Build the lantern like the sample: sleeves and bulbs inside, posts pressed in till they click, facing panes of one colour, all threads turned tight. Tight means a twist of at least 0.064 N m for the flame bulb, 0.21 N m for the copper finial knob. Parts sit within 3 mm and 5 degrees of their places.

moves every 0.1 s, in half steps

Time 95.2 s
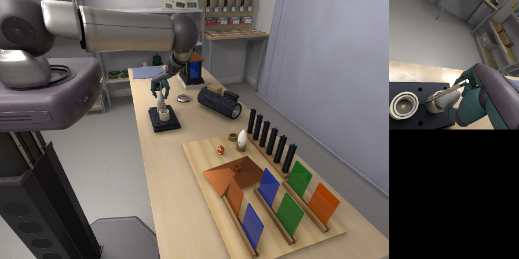C535 R460615487499600500403499524022t515521624i515571625m507545570r490542562l479540556e493529403

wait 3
Rt500501500m500500502r500499501l500500501
Rt500501501i500501500r500500502l500500502
Rm500500502
R497488497i500501500m500500502r500500502l500500502
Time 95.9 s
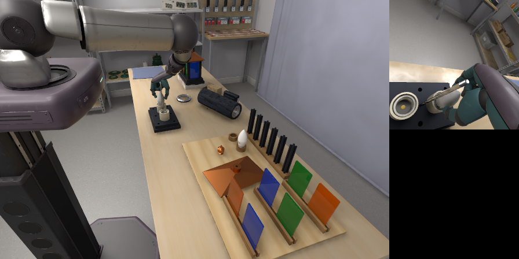C535 R460615487499600500403499524024t515520624i515573625m507545572r490542564l478540558e493529403

R497466497
R499434498t500495500i500504500r500499501l500499501
R499402498i500504500m500499501
R505380496500502500500t500496500r500499501
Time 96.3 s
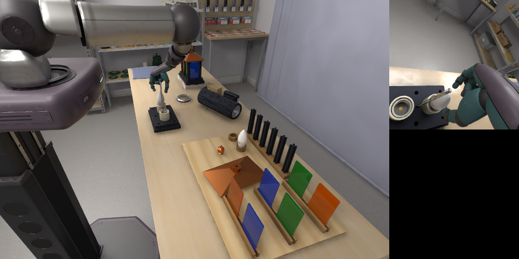C535 R460604487499600500403499525029t515516625i515577625m507544574r490541565l478539559e494523402

R516368490500504500500l501500501e515430469
R544382480500512500500e520440453
R578414469501522502500
R607454454500532500500
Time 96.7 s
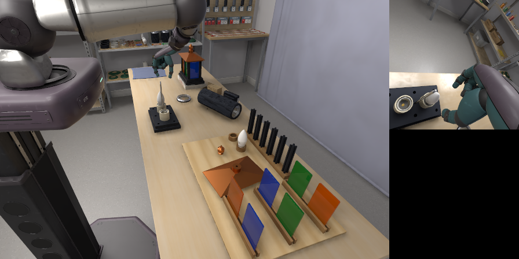C535 R469586484499600500405499532030t515516625i515577625m507544574r490541566l479539560e497512394

R623486445500538500500
R627504439500542500500
R628514435500544500500
R626516431500544500500
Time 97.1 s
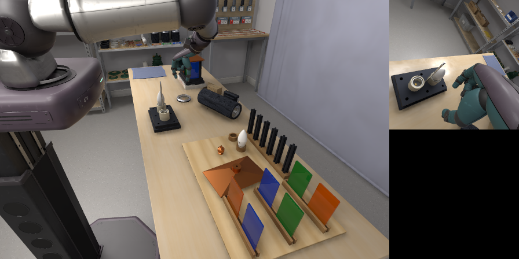C535 R490587474499600500416499554030t515516625i515577625m507544574r490541566l479539560e502510380

R623518428499546498500e515508414
R617520423499548498500
R612520421499548498500
R605520419499548498500
